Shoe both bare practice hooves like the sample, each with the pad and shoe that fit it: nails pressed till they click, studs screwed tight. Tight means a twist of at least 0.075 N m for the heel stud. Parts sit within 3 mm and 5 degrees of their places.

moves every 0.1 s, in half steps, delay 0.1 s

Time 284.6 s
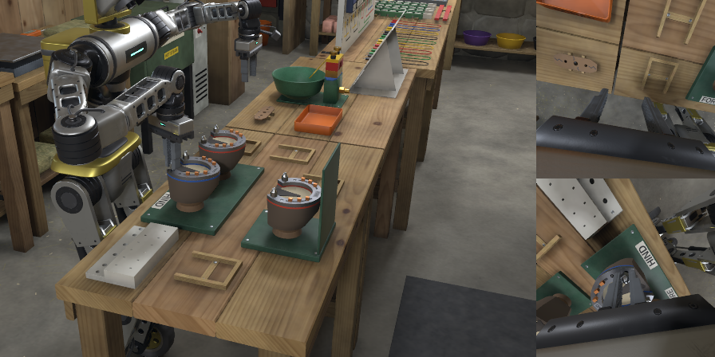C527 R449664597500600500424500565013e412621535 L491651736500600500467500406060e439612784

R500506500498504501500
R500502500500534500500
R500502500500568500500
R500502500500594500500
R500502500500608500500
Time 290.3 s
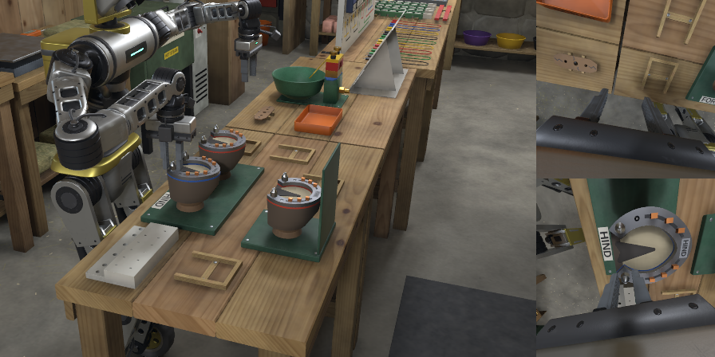C527 R449665597500600500600500504023e413623536 L491651736500600500467500406060e439612784

R500500500500388500500
R500500500500388500500
R500500500500386500500e498490496
R500500500500386500500
R500500500500386500500
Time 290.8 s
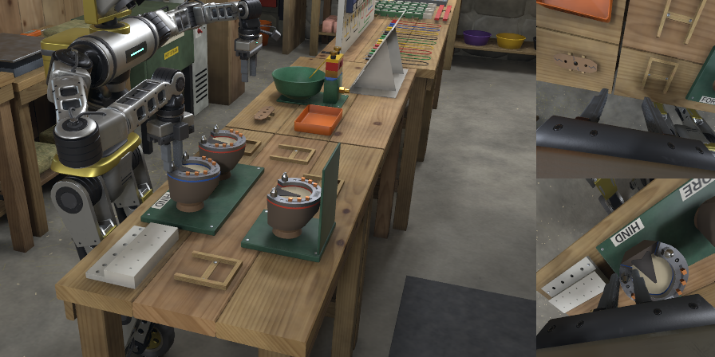C527 R449665597500600500553500585023e413622536 L491651736500600500466500406060e439612784

R500500500500386500500
R500500500500386500500
R500500500500386500500
R500500500500398500500
R500500500500416500500
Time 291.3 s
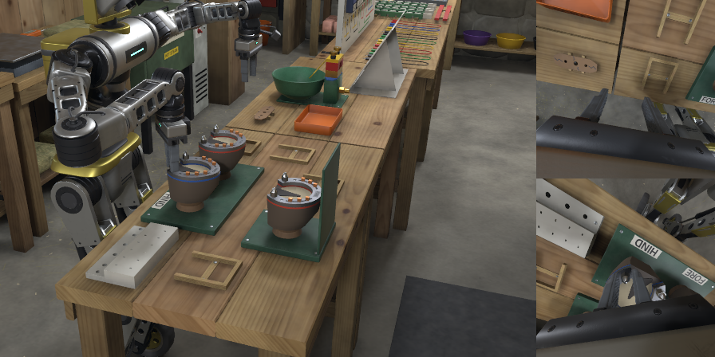C527 R448665597500600500450500587023e412622535 L491651736500600500466500406060e439612784

R500500500500444500500
R500500500500476500500
R502500499500494500477
hold
R500500500
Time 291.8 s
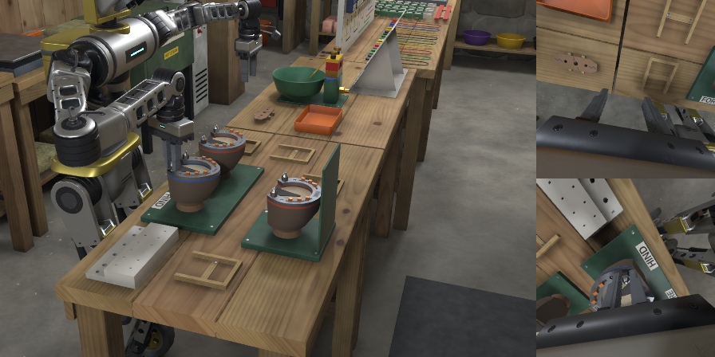C527 R449665597500600500424500564015e412622535 L491651736500600500466500406060e439612784

hold
R500500500500520500500
R500500500500552500500
R500500500500582500500e500498500
R500500500500602500500
R500500500500610500500
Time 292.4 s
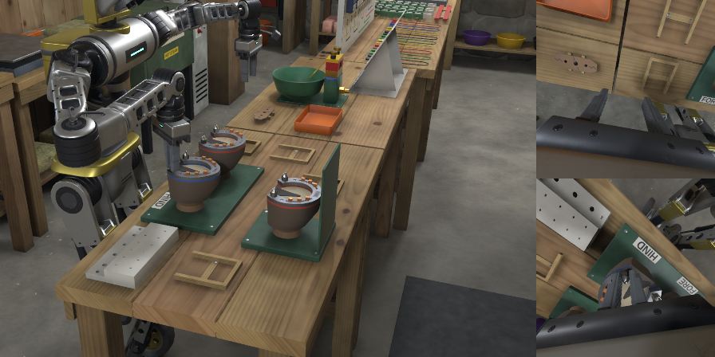C527 R449665597500600500461500592015e412622535 L491651736500600500467500406060e439612784

R500500500500612500500
R500500500500614500500
R500500500500614500500e499500498
R500500500500614500500
R500500500500614500500
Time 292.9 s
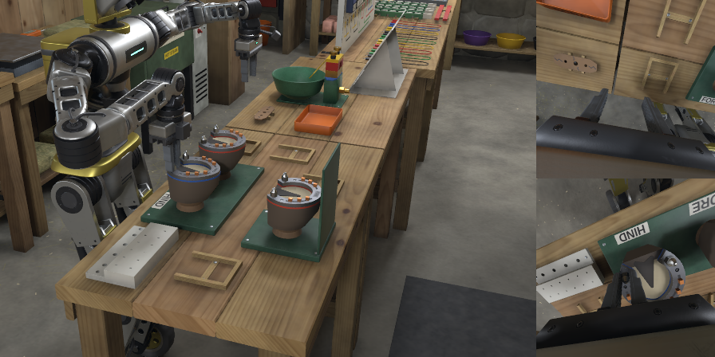C527 R449665597500600500563500578015e412623536 L491651736500600500466500406060e439612784

R500500500500614500500
R500500500500614500500
R500500500500614500500e499498498
R500500500500614500500
R500500500500614500500
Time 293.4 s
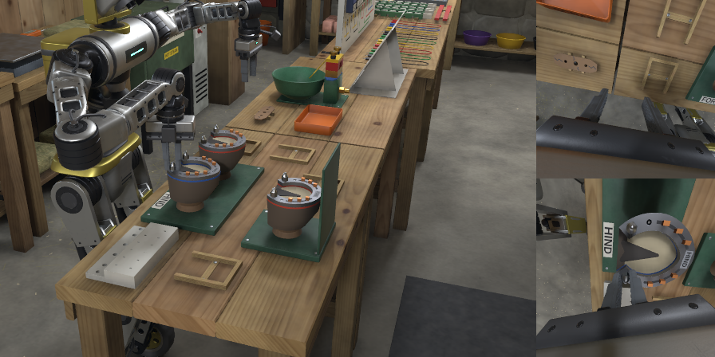C527 R449665597500600500598500480015e412623536 L491651736500600500466500406060e439612784

R500500500500614500500
R500500500500614500500
R500500500500614500500
R500500500500614500500
R500500500500612500500
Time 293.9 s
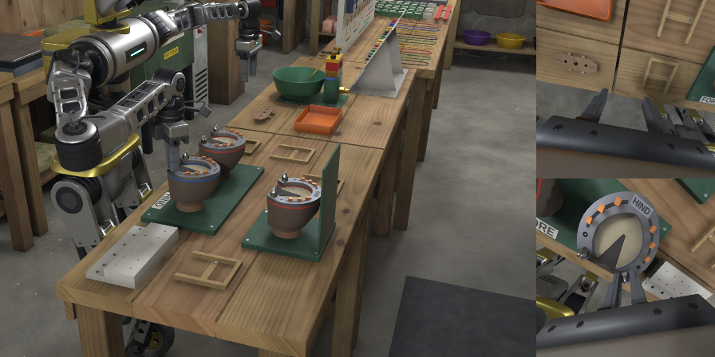C527 R449665597500600500538500407015e412624536 L491651736500600500467500406060e439612784

R500500500500612500500e500498500
R500500500500614500500
R500500500500614500500
R500500500500614500500
R500500500500614500500
